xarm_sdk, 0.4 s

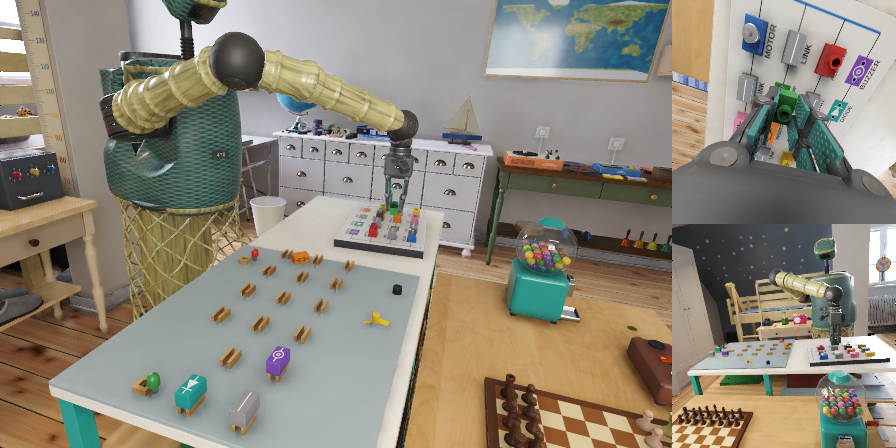R 735 237 102, 1 0 -100, -90 -43 0, 22. Base. Camera 1307 -755 441, -59 73 -34, 77 64 5
arm.set_servo_cartesian([735.1, 236.8, 101.9, -179.8, -0.2, -64.6])
arm.set_gripper_position(165)
base.move(0.0, 0.0, 0.0)

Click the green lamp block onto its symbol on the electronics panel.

arm.set_servo_cartesian([736.0, 245.8, 90.8, -179.4, -0.2, -64.4])
arm.set_gripper_position(0)
base.move(0.1, 0.0, 0.0)
